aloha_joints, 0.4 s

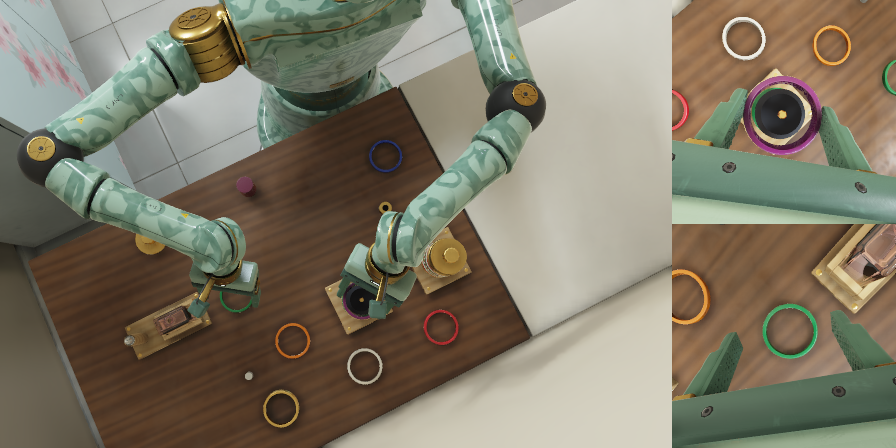R joints 139 69 -123 120 -133 92 54, 534 -375 870, 34 -19 -92, -50 -86 -1, 86. L joints 115 -4 -85 64 -118 81 -3, 631 -146 945, 32 -39 -86, -76 -65 1, 69. Torso joints 166. Base. Camera 612 -190 1924, -13 5 -99, 36 93 0
[2.010, -0.074, -1.490, 1.110, -2.051, 1.411, -0.053, 0.62, 2.427, 1.212, -2.151, 2.101, -2.319, 1.611, 0.947, 0.79, 0.166, 0.000, 0.000, 0.000]

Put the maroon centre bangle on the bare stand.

[1.904, -0.058, -1.534, 1.154, -2.110, 1.317, 0.015, 0.50, 2.343, 1.206, -2.195, 2.104, -2.372, 1.504, 1.043, 0.79, 0.166, 0.000, 0.000, 0.000]
